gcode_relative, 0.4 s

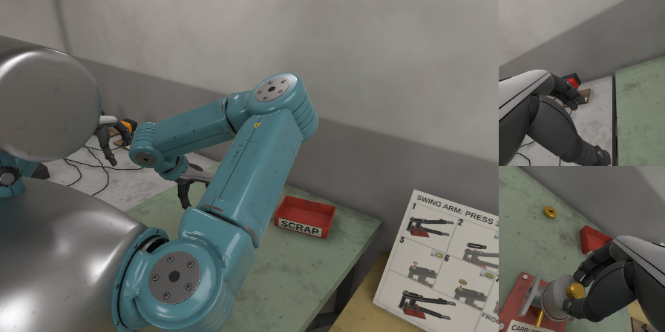R 459 -73 977, 0 1 -100, 80 -60 0, 30, tips 15 25 124, 21 70 126, 5 69 125. L 558 201 1040, 21 -24 -95, -97 -12 -18, 76, tips 15 -1 125, 21 -92 125, 4 -92 125. Base. Camera -172 -392 1460, 84 26 -47, 30 -95 1

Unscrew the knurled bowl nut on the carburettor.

T1 G91 G1 X0.4 Y-0.9 Z0.5 A-0.2 B-0.1 C-47.2 S29.6
T2 G91 G1 X0.0 Y0.0 Z0.0 A0.0 B0.0 C0.0 S75.7
